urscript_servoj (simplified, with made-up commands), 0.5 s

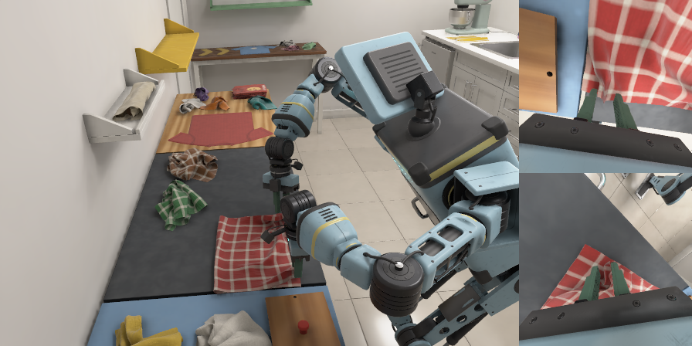R joints 162 18 -143 101 139 -43 171, 524 -107 846, 0 21 -98, -80 59 13, 21. L joints 115 39 -80 105 -94 93 -115, 514 161 827, 1 -6 -100, 0 -100 6, 31. Torso joints 306. Base. Camera 646 1059 1600, -4 -88 -46, -100 7 -4
right: servoj([2.8354, 0.3076, -2.4994, 1.7600, 2.4344, -0.7512, 2.9892])
right: rq_move(206)
left: servoj([2.0142, 0.6767, -1.3996, 1.8273, -1.6419, 1.6231, -1.9989])
left: rq_move(184)
set_torso([0.306])
set_base([0.000, 0.000, 0.0000])

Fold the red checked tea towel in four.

right: servoj([2.8135, 0.4086, -2.3476, 1.7927, 2.2163, -0.9475, 2.8639])
left: servoj([2.0926, 0.6387, -1.3879, 1.8060, -1.5927, 1.7256, -1.9773])
left: rq_move(177)
